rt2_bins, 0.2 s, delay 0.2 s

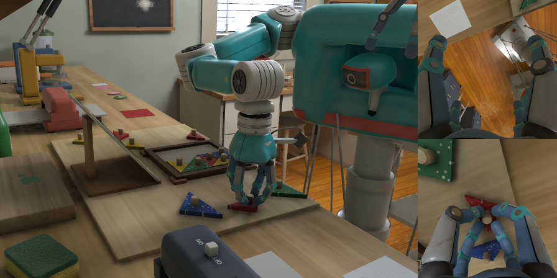R 500 -100 35, 0 0 -100, 100 -3 0, 19, tips 0 -16 123, 17 0 123, 0 17 123, -17 0 123. L 413 126 316, 0 0 -100, 0 -100 0, 126, tips 0 73 123, 73 0 123, 0 -73 123, -73 0 123. Base. Camera 1102 227 368, -78 -54 -31, -58 81 3

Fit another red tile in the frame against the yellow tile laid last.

0 128 128 128 128 128 128 238 128 129 128 126 128 127 128 126 127 130 128 127 128 128 128 128 128 128 0 128 128 128 128 128 128 128 128 128 128 128 128 128 128 128
